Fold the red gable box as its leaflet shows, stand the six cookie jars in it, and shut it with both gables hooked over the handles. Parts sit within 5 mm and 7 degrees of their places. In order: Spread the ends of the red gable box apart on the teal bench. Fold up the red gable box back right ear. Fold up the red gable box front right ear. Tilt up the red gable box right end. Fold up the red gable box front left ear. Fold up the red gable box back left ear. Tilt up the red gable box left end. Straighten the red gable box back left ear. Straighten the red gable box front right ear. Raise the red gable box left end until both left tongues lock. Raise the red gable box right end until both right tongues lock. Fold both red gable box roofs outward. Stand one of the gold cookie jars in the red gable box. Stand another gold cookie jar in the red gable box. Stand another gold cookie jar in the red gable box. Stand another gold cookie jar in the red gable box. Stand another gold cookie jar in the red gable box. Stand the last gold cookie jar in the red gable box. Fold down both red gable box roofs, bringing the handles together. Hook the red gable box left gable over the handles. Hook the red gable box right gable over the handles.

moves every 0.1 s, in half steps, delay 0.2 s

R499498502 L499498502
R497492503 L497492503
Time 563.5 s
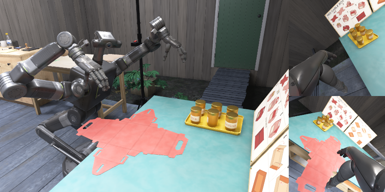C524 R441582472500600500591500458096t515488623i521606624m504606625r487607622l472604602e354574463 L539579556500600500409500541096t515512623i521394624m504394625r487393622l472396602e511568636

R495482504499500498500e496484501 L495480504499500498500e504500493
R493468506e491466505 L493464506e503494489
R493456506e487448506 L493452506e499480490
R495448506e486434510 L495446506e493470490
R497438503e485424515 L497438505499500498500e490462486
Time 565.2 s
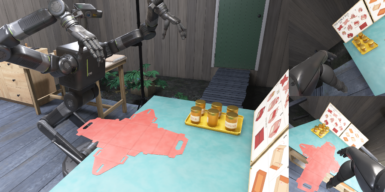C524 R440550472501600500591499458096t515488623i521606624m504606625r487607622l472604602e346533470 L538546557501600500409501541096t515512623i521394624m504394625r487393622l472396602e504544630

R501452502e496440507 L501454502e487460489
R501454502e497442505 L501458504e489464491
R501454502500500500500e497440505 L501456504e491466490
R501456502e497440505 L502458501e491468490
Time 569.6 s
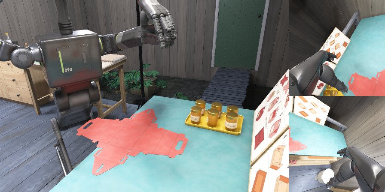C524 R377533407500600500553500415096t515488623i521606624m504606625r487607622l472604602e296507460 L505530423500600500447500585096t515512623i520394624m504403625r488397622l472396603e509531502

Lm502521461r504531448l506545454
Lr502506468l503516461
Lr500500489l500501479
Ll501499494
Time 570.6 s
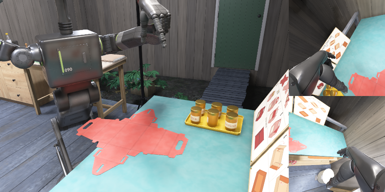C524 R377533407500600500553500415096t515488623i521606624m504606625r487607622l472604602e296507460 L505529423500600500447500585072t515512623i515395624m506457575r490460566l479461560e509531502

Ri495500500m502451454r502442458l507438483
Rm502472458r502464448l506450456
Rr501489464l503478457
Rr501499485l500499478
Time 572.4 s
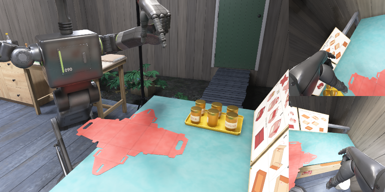C524 R385533411530594517547501412072t515488623i515605624m506544575r490540566l479539560e293512460 L505530423500600500447500585072t515512623i515395624m506457575r490460566l479461560e509531502

R557454532572520417500e477564486
R553440526585520413500e480568483
R545426518599520409500e484574480
R532418503611520408500e489580476
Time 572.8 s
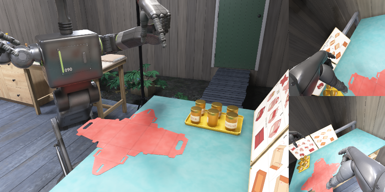C524 R398526418573554542540517410072t515488623i515605624m506544575r490540566l479539560e289522458 L505529423500600500447500585072t515512623i515395624m506457575r490460566l479461560e509531502

R517416487625516406500e491586476
R502424464636510409500
R494442443645502412500
R492470427655496416500
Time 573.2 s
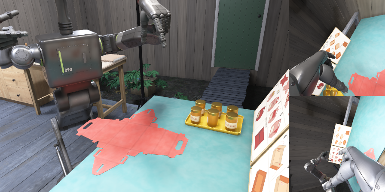C524 R404507418586468540551553432072t515488623i515605624m506544575r490540566l479539560e287536454 L505529423500600500447500585072t515512623i515395624m506457575r490460566l479461560e509531502

R497504416664488420500
R509540414672482424500
R530576425674476431500
R553612445675474441500
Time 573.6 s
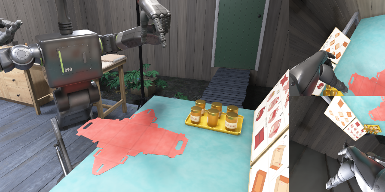C524 R401501403556419486580558488072t515488623i515605624m506544575r490540566l479539560e289552447 L505530423500600500447500585072t515512623i515395624m506457575r490460566l479461560e509531502

R575642470675474450500
R585656492667480465500e569562451
R587658506655488481500e573546450
R576646511633496499500
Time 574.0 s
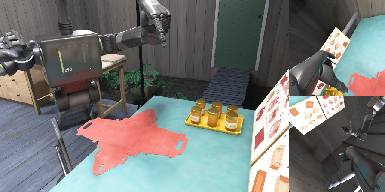C524 R409521388538462415591500541072t515488623i515605624m506544575r490540566l479539560e299567438 L505530423500600500447500585072t515512623i515395624m506457575r490460566l479461560e509531502

R565638515615500517500
R548622515597500533500
R536604525581496541500
R527588536570490547500
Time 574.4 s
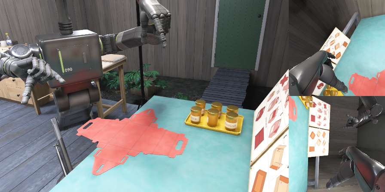C524 R425557390539550423590463522072t515488623i515605624m506544575r490540566l479539560e313574429 L505530423500600500447500585072t515512623i515395624m506457575r490460566l479461560e509531502

R521570550561484547500
R513552559553480547500
R506538565546476545500
R499522563539474541500
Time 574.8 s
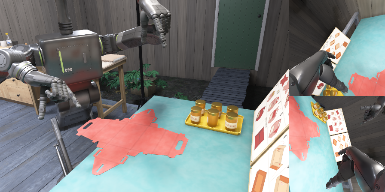C524 R429575398522587456597483516072t515488623i515605624m506544575r490540566l479539560e326572422 L505530423500600500447500585072t515512623i515395624m506457575r490460566l479461560e509531502

R496510557535476536500e551476481
R492502552528478533500e545474483
R490496545523480529500e538476487
R490494538519482524500e533484491
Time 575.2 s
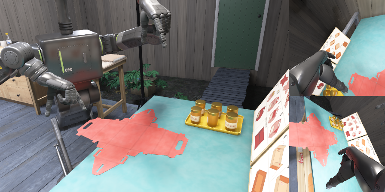C524 R428580410502598482595503530072t515488623i515605624m506544575r490540566l479539560e337569417 L505530423500600500447500585072t515512623i515395624m506457575r490460566l479461560e509531502

R491492527515486516500e523484493
R493494521510490512500e515490496
R495496512504494507500e510494497
Re508502500
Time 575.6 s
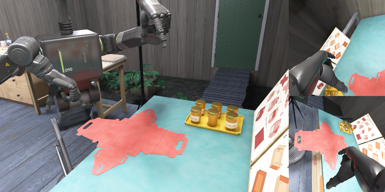C524 R426580417489599493590513542072t515488623i515605624m506544575r490540566l479539560e343565415 L505530423500600500447500585072t515512623i515395624m506457575r490460566l479461560e509531502

hold
R501498502
hold
hold
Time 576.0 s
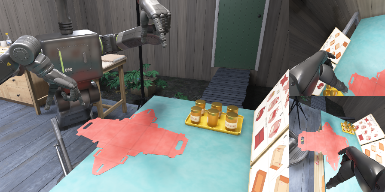C524 R426580418487599494589514543072t515488623i515605624m506544575r490540566l479539560e345565415 L505530423500600500447500585072t515512623i515395624m506457575r490460566l479461560e509531502

hold
R501496504
R501494504
hold
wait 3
